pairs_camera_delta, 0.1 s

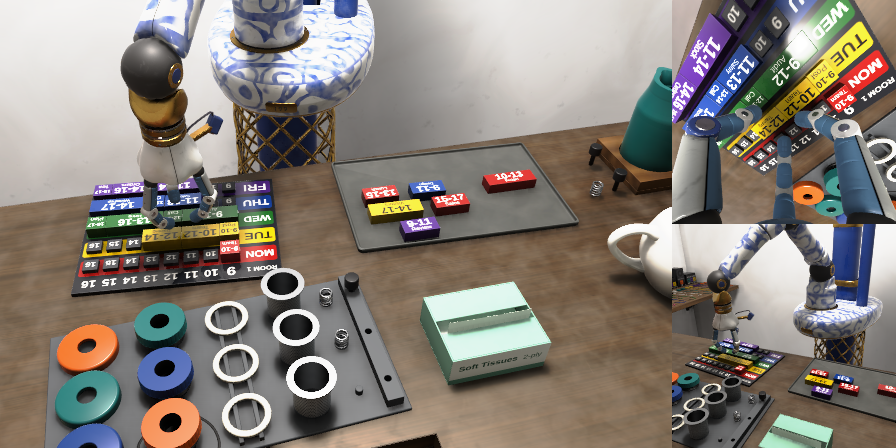R -238 -19 970, -4 69 72, 39 67 -63, 39, tips 0 -37 146, 19 12 146, -19 12 146. Base. Camera 706, 1 -75 -66

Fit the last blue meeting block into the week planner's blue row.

position x=+49 y=-14 z=+14 rotation rx=+0.7 ry=-15.9 rz=-13.7 grip=-1 thumb thumb_x=+0 thumb_y=+1 thumb_z=+0 index index_x=+1 index_y=+0 index_z=+0 middle middle_x=-1 middle_y=+0 middle_z=+0 | base forward=+0 left=+0 turn_left=+0.0
